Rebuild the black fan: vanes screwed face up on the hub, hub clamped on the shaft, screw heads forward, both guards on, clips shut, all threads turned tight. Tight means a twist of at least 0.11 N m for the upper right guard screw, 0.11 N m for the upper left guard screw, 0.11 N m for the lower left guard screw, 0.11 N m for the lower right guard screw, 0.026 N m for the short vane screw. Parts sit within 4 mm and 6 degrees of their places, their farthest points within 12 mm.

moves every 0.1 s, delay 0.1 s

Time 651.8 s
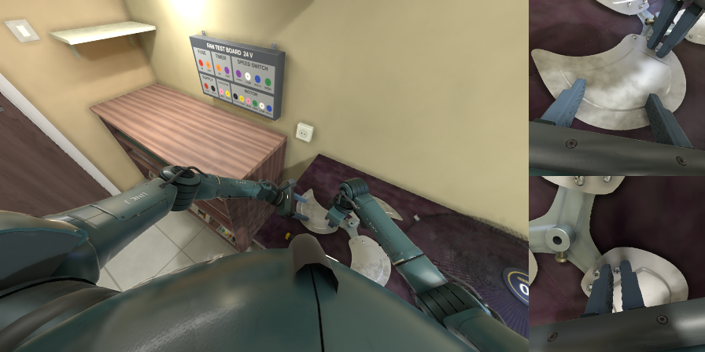C549 R565660328501600500434501425011e586602256 L542658342583555495494499400072e450581311 E511549

R500502501500441500500
R501502501500441500500
R502502501499441500500
R501502502499441500500
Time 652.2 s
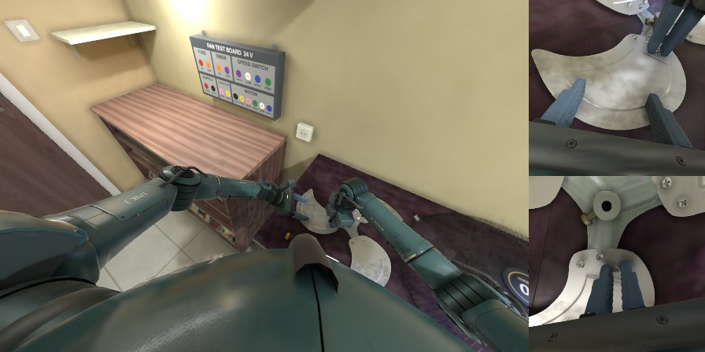C549 R565659328501600501512500401011e593597259 L542658342583555495494499400072e450581311 E511549

R501502502500441500500
R501502502500441500500
R501502501500441500500
R501503501500441500500
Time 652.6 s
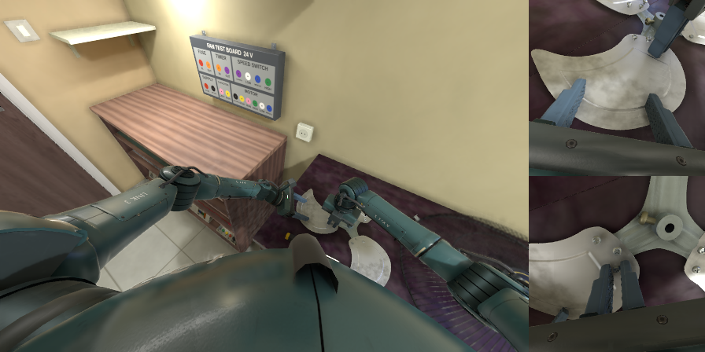C549 R565659328501600500583499444011e598592262 L542658342583555495494499400072e450581311 E511549

R501502502500441501500
R501502502499441500500e505492505
R501503502499441500500
R500503502500441500500
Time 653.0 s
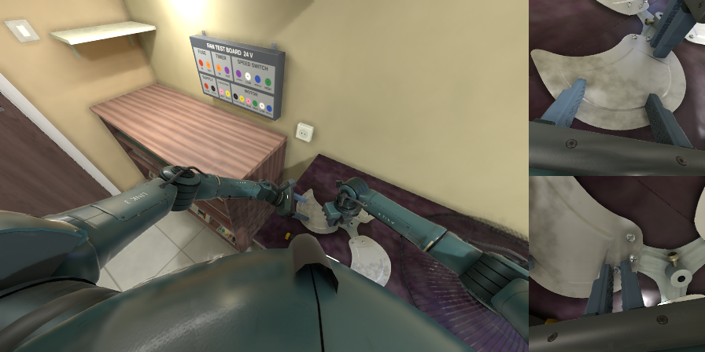C549 R566659328501600500596499527011e601587265 L542658342583555495494499400072e450581311 E511549

R500503503500441501500
R499503502500441501500
R499503502500441501500
R499503502500440501500
